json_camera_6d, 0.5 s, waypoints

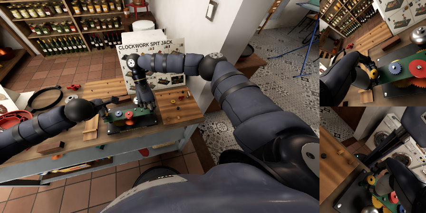R -51 -3 585, 0 58 81, 41 74 -53, 24, tips 16 27 125, 24 66 126, 7 66 125, -10 40 66, -21 39 59. L -274 40 555, 0 57 82, 42 74 -52, 24, tips 14 -27 125, 24 -65 126, 6 -66 125, -10 -40 66, -22 -39 60. Base. Camera 1403, 0 -58 -82
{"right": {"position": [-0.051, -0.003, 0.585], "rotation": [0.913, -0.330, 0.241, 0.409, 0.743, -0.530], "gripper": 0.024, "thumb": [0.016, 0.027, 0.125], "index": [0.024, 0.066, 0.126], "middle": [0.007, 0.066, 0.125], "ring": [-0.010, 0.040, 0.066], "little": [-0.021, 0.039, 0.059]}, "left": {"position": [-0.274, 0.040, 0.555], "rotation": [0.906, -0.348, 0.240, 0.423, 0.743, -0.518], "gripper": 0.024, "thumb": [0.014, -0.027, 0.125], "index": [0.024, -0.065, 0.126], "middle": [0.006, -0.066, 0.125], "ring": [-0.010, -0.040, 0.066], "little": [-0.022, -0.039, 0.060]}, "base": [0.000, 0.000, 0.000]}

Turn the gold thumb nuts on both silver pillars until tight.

{"right": {"position": [-0.050, -0.003, 0.586], "rotation": [1.000, 0.000, 0.003, 0.001, 0.815, -0.580], "gripper": 0.006, "thumb": [0.016, 0.044, 0.120], "index": [0.023, 0.058, 0.123], "middle": [0.006, 0.060, 0.122], "ring": [-0.010, 0.040, 0.061], "little": [-0.021, 0.040, 0.055]}, "left": {"position": [-0.273, 0.040, 0.555], "rotation": [0.999, -0.037, 0.027, 0.046, 0.814, -0.580], "gripper": 0.006, "thumb": [0.017, -0.046, 0.119], "index": [0.023, -0.056, 0.123], "middle": [0.006, -0.059, 0.123], "ring": [-0.010, -0.040, 0.061], "little": [-0.020, -0.040, 0.055]}, "base": [0.000, 0.000, 0.000]}
